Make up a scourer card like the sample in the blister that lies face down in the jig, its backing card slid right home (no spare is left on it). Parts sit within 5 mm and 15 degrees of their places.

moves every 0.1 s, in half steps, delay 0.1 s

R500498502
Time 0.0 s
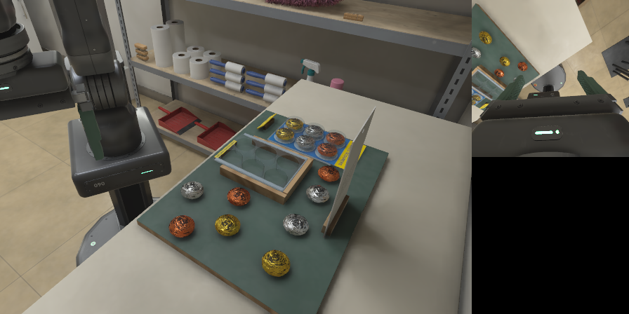C539 R443564321500600500410500457110e423485409

B500497505
B501490517
R498500500 B501481532
B502473547
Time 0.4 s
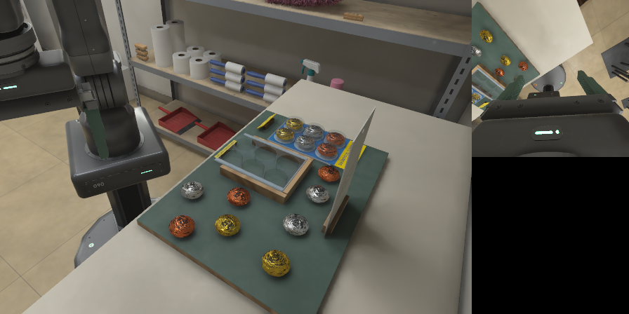C539 R445564321500600500411500454110e423485408

B503466559
B504461566
B504460569
B504461568
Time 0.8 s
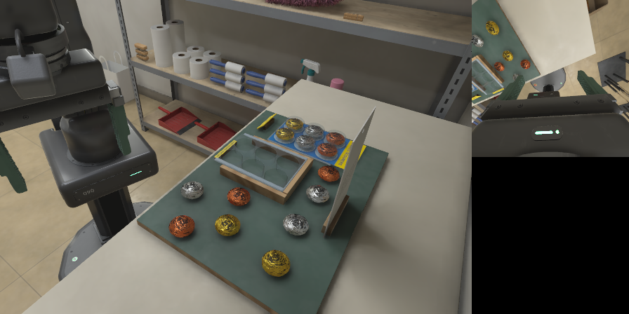C539 R454564321500600500422500437110e415485402

B504464563
B503469554
B502477541
B501486526
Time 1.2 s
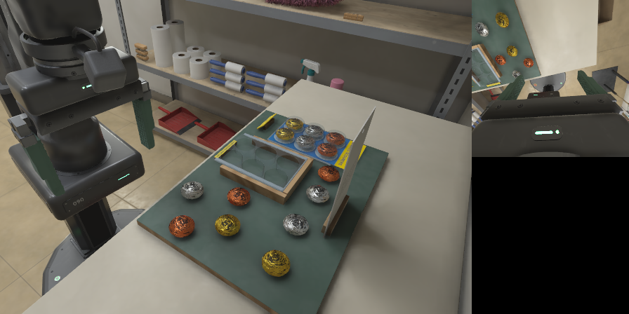C539 R461564322500600500433500426110e410485397

B501494510
hold
hold
hold
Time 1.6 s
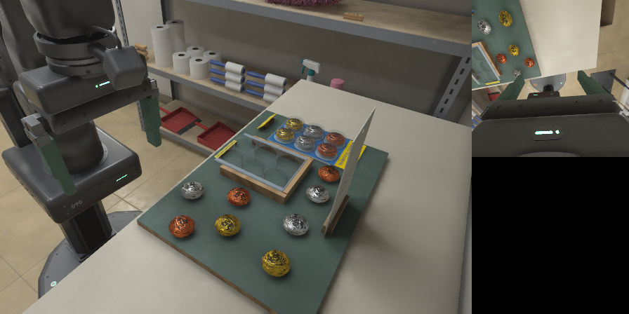C539 R463564323500600500435500424110e409485395

hold
R514514504500504500497
R530530506500508500489
R550550509500514500500
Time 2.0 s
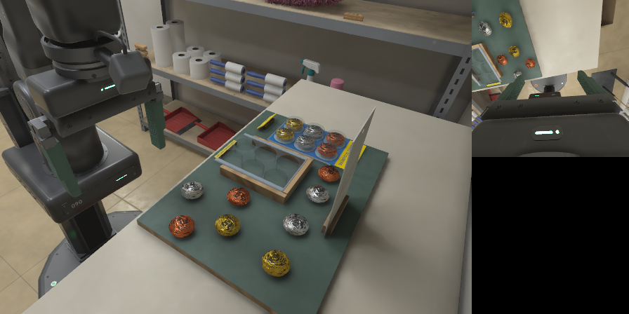C539 R465566323500600500434500425110e410485395

R566566511500518500482
R574574513500520500500
R574574513500520498491
R574574513500520498500
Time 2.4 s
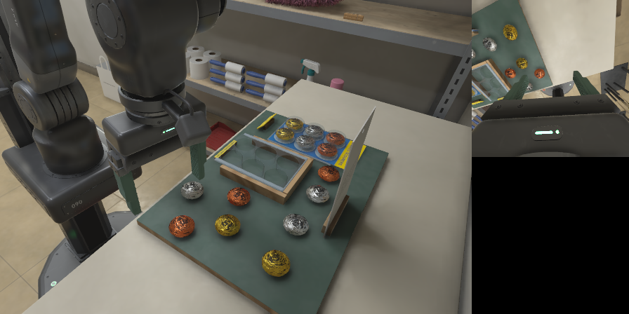C539 R480581326499600500424500435085e420488390

R574574513500520500492
R574574513498520500500
R574572513498518498495
R574572513500518498500
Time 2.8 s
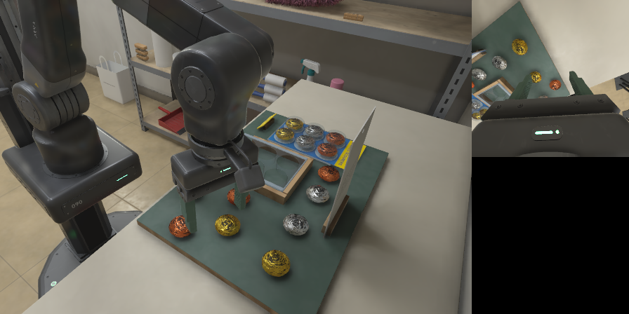C539 R498599329499600500414499448072e438496384

R574572513500516498500
R574572513500510498500
R572572511
R564576509
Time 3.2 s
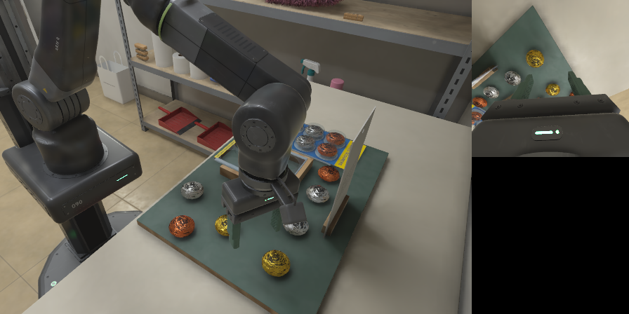C539 R515616332500600500410500456072e454506380

R550574509
R530558506
R512538504
R502520502
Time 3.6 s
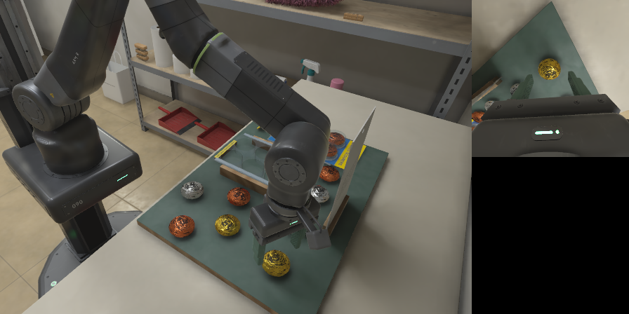C539 R522629333500600500410500455072e463515378

R498508500
R498502500
hold
R498498500
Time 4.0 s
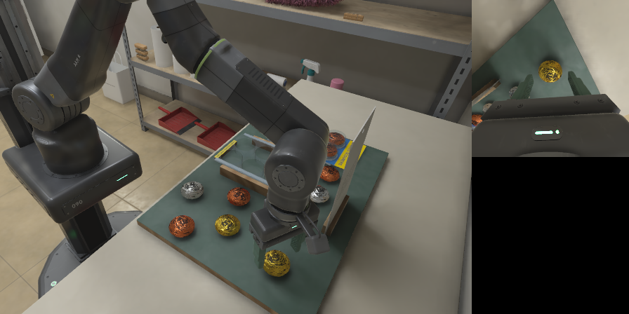C539 R522630333500600500411500455072e464515378

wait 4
R496496502
hold
hold
hold
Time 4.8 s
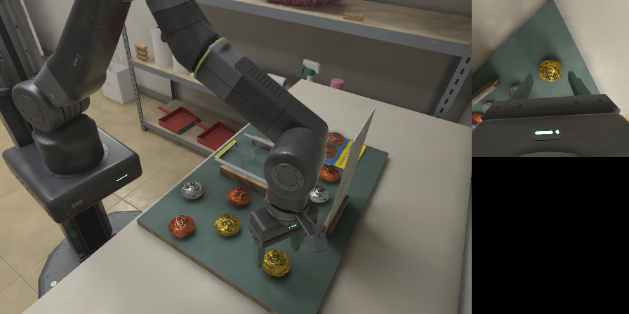C539 R522630333500600500411500455072e463515378

R498512500500502500500
R498526500
R498532502
R496530502
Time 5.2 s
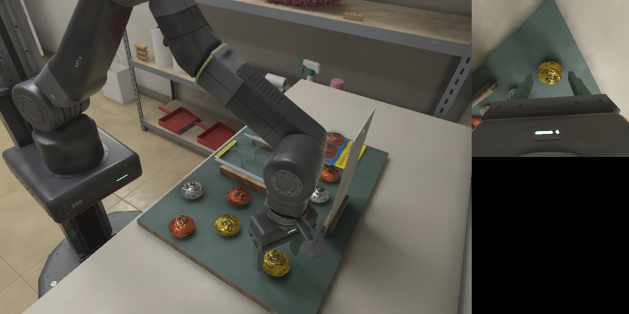C539 R522635333500600500410500456072e465517377

R496518502
hold
hold
R498498500500500500478
hold
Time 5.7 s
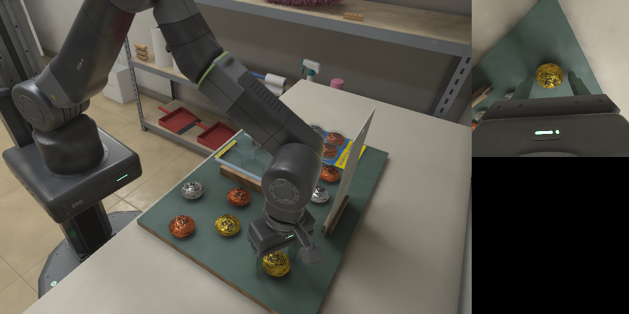C539 R522637334500600500410500456072e466518377

hold
hold
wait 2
R498494500500500500495
R498476500
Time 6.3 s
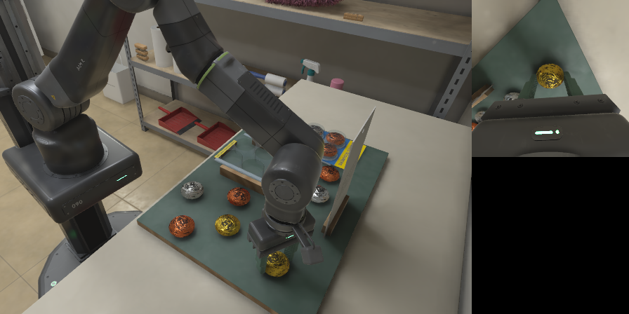C539 R522637334500600500410500456053e466518377

R500456504
R502436520
R506430540
R515450570
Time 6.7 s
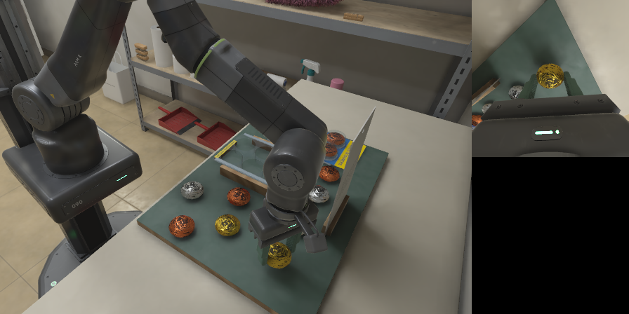C539 R523627336500600500410500456053e461512381

R519480594
R523496606
R523498608
R521498608
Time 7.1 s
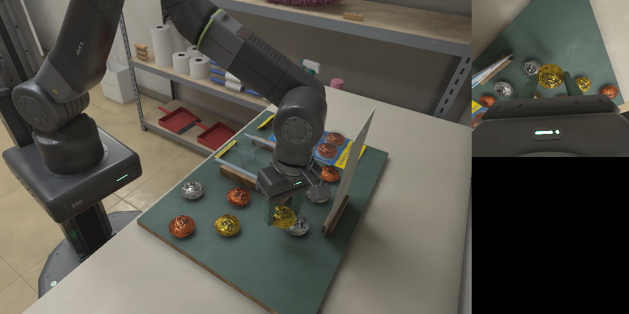C539 R526622354500600500410499456053e461509390

R521498606
R523498606
R523498606
R521498606
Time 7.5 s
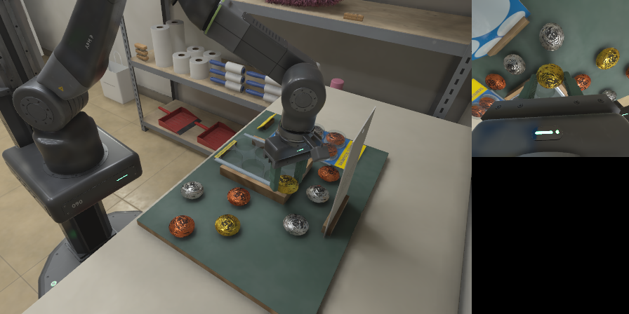C539 R531622377500600500410499456053e462507402

R521500604
R519510596
R517522582
R509530550
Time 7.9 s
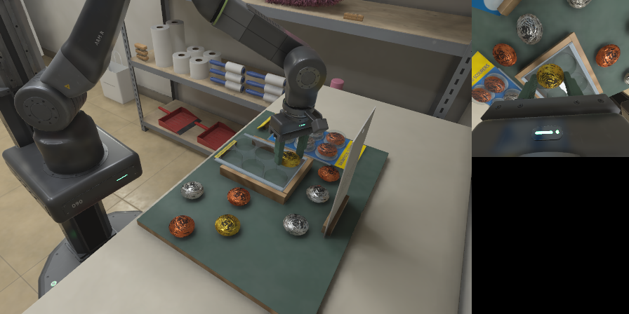C539 R536623400499600500410499456053e463508413

R502532520
R498522504
R498510500
hold
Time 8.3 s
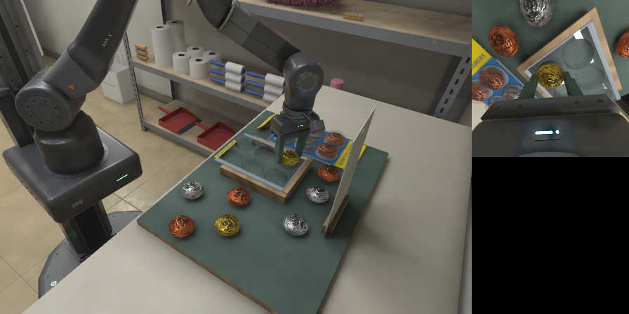C539 R537630406500600500410500456053e467512417

hold
hold
R498498498500500498513
hold
hold
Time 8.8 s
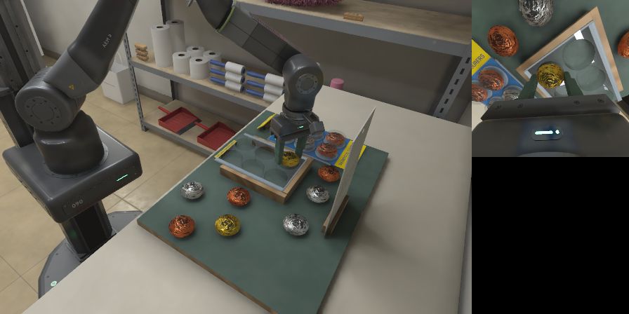C539 R537630406500600500410500456053e467512416

hold
R498490498
R500472494498500500500
R512464476494500498503
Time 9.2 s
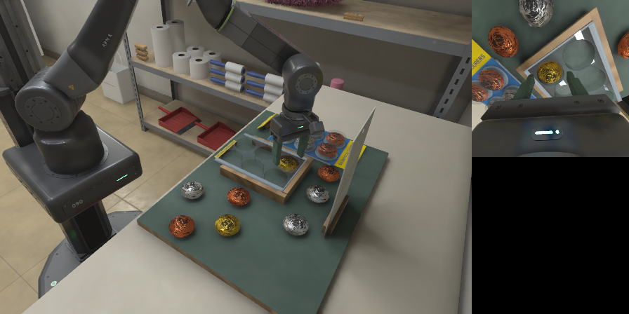C539 R537629406500600500410500456066e466511416

R529468450490500494500
R543480426486498494500
R549490413486498494500
R547504417490500494500
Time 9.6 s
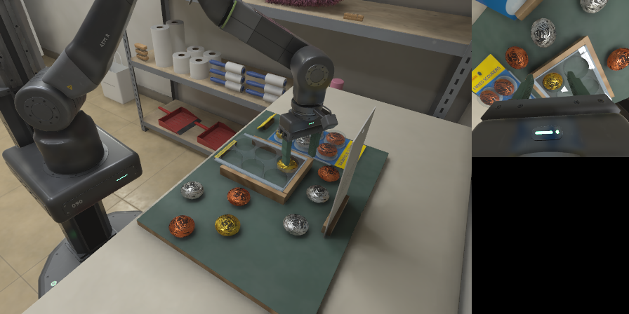C539 R543623396503600493410500456069e467512413

R539514432494500496500
R526524454
R512526478
R502520492
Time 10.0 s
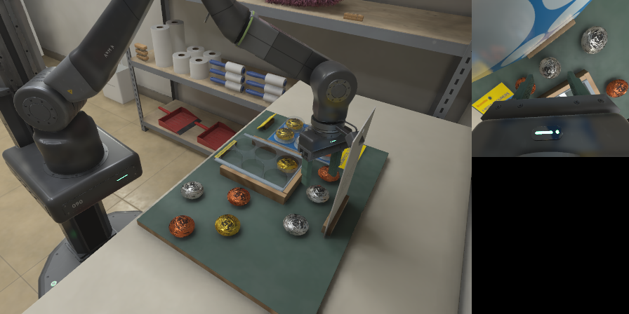C539 R553627382505599489411500455069e473518407

R498512498
hold
R498500500
hold
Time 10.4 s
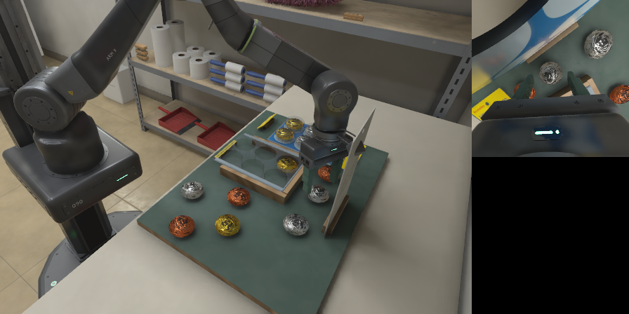C539 R553630381506599488411500455069e475520407

hold
hold
R496512500
R496524500
R498530500
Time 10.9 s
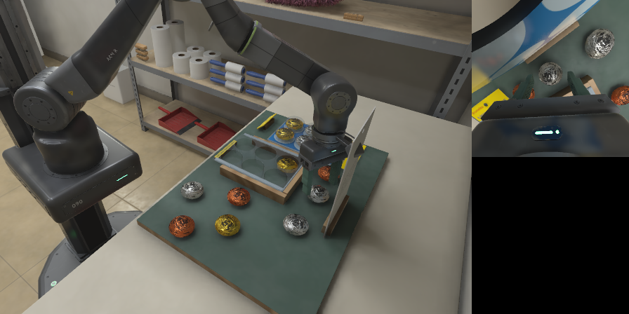C539 R553632381506599488411500455069e476521407

R498528502
R496516502
R498504500
hold
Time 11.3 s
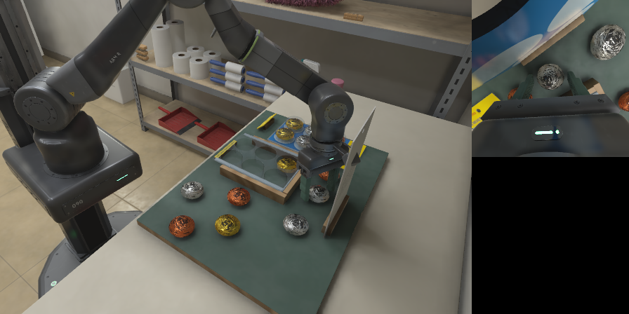C539 R553637381506599488411500455069e478523407

R498498500500502500480
hold
hold
hold
hold
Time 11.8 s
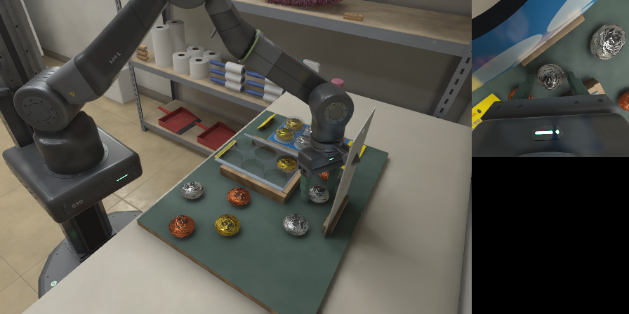C539 R553637381506599488410500456066e478524407

hold
R496494498
R496478498500500498493
R496458502500500498504
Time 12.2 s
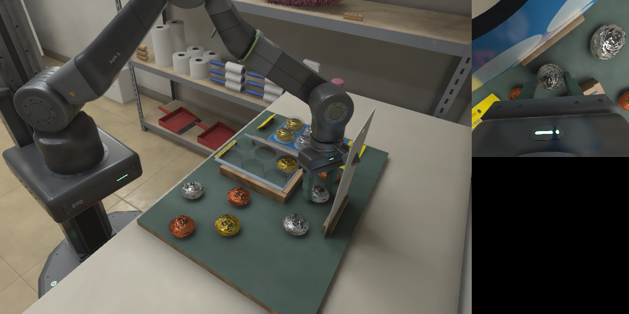C539 R553637381506599488410500456055e478523407

R490436510
R482430520
R464450540
R447478561
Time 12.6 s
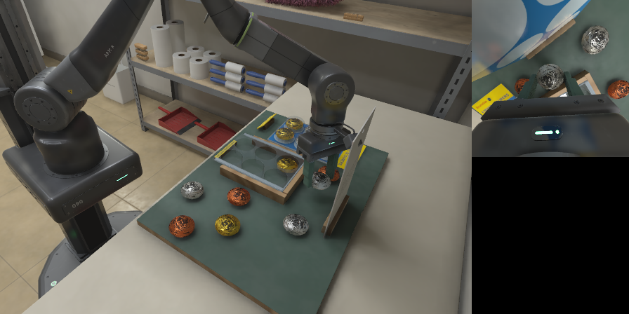C539 R551625383507599488410501456055e472516408

R435494575
R431498579
R431498581
R431500579
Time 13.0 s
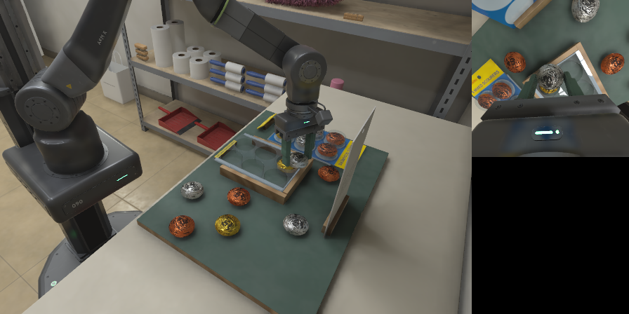C539 R537623400507599488410501456055e460506418

R437508573
R447518563
R466528538
R484532516
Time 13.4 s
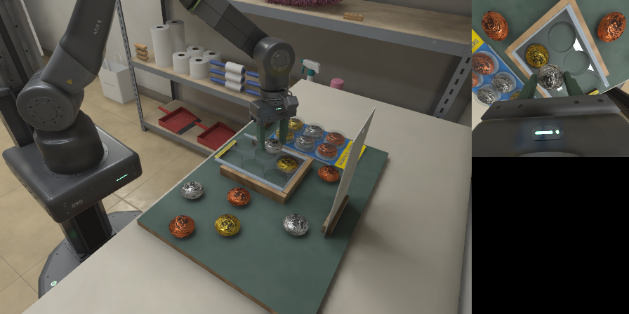C539 R525625413507599488410501456055e454503423

R494524504
R498512500
hold
hold
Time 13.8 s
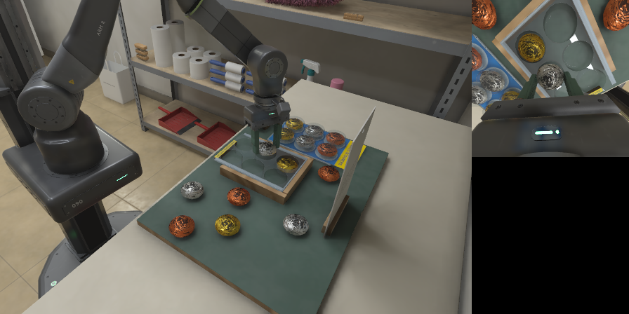C539 R523630416506599488410500456055e456504425

hold
R498498500500500500511
hold
hold
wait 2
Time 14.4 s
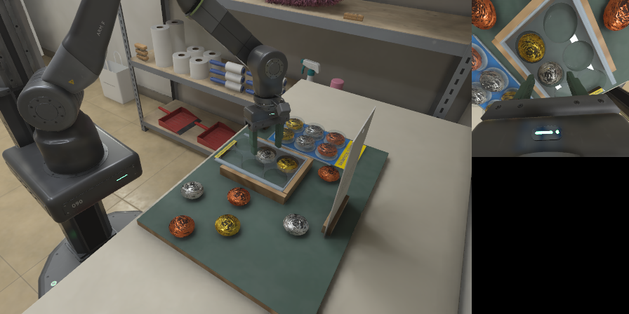C539 R523630416506599488410500456066e456504425

hold
R500488498
R506470496
R528464488504500502503
R558472475508500504500
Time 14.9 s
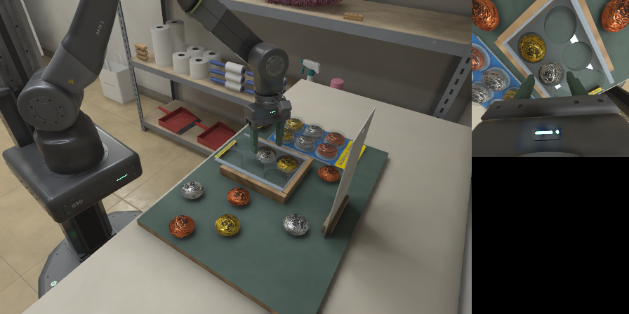C539 R524627415506599488410500456066e455503424

R582486465510500504504
R594492459510498504500
R596496459510498506500
R596498459508500504500
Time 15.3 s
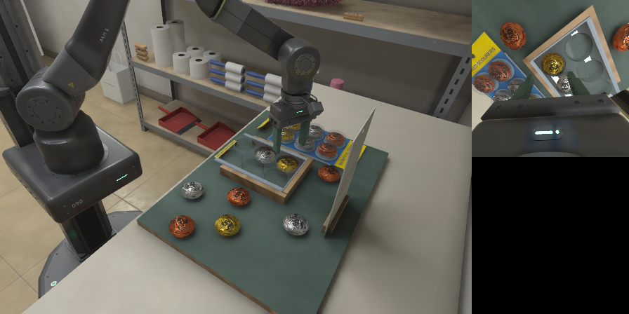C539 R543623408502600496411500455070e468513417

R590504461506500502500
R576510467504500500500
R554520475502500500500
R528528488
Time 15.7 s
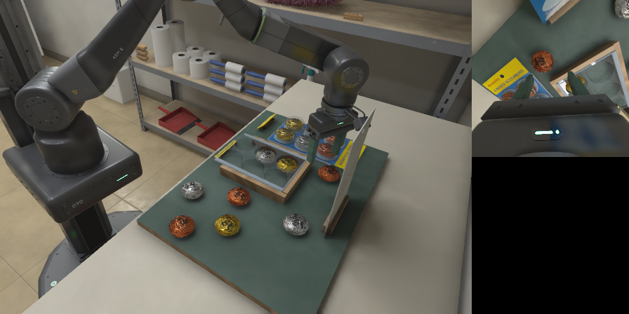C539 R560625401500600500410500455070e478524414

R508526496
R498514500
R496504500
R498500500
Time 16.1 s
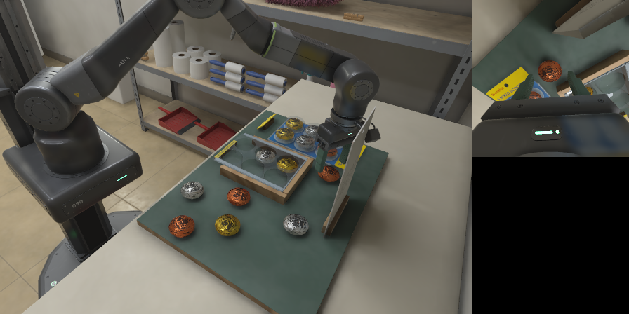C539 R564630400500600500410500455070e482529413

hold
hold
hold
R498512500
R498526500
